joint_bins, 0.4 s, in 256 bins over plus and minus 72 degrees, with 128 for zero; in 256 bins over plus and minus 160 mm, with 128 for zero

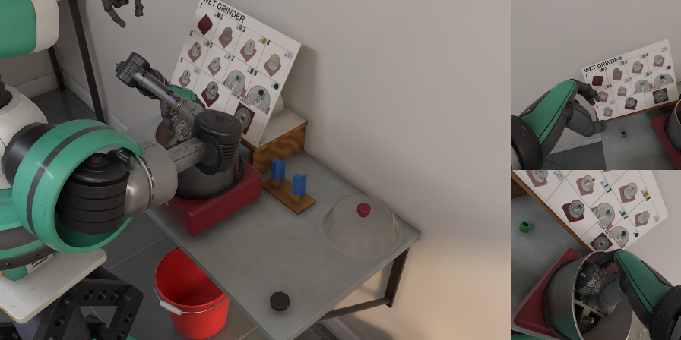R joints 75 4 -86 83 35 -100 83, 495 63 216, -4 -19 -98, 98 -21 0, 59, tips 15 8 125, 24 83 125, 6 83 125, -10 43 56, -22 42 51. L joints 48 54 -17 91 75 -70 13, 587 319 404, 15 -39 -91, -97 10 -21, 40, tips 15 -19 124, 24 -74 125, 7 -74 125, -10 -40 66, -22 -39 59. Torso joints 321. Base. Camera -284 -747 1050, 60 45 -67, 60 -80 0

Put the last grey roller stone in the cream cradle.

124 128 126 126 125 131 129 119 128 128 128 128 128 128 128 128 128 128 128 128 128 128 128 128 128 128 128 128 128 128 106 128 128 128 128 128 128 128 128 128 128 128 128 128 128 128 128 128 128 128
